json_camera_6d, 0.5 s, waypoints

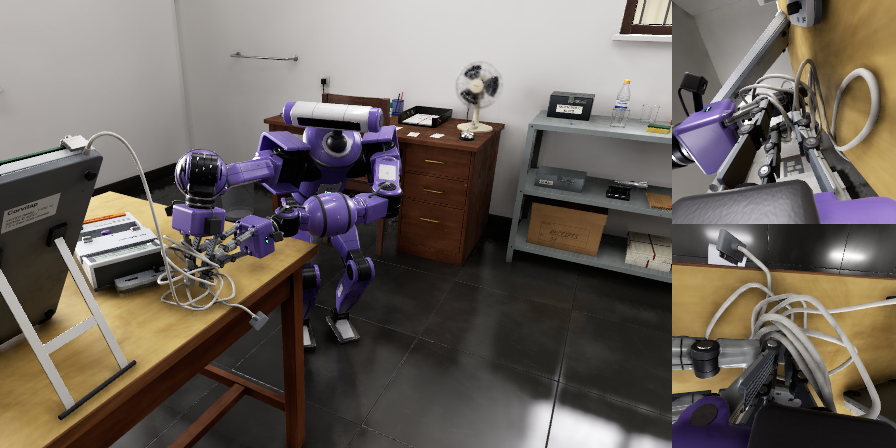R -326 121 1113, -14 98 17, -61 6 -79, 5. L -289 78 1145, -62 34 -71, 5 92 40, 25. Camera 1376, 1 -92 -40
{"right": {"position": [-0.326, 0.121, 1.113], "rotation": [0.784, 0.213, -0.583, -0.606, 0.056, -0.794], "gripper": 0.005}, "left": {"position": [-0.289, 0.078, 1.145], "rotation": [-0.781, -0.217, 0.585, 0.045, 0.915, 0.400], "gripper": 0.025}}

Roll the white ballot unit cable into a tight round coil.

{"right": {"position": [-0.325, 0.122, 1.113], "rotation": [0.784, 0.215, -0.583, -0.606, 0.056, -0.794], "gripper": 0.007}, "left": {"position": [-0.293, 0.082, 1.141], "rotation": [-0.783, -0.214, 0.585, 0.051, 0.914, 0.403], "gripper": 0.015}}
